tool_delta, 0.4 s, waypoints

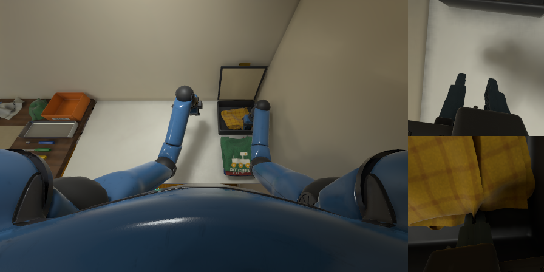R 274 778 454, -11 99 1, 99 11 0, 3. L -37 636 488, 19 92 34, 0 34 -94, 29. Base. Head 0 63. Camera 796, 0 89 46, 100 0 0

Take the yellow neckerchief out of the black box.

R500500497500499500502 L500499500 B500500500
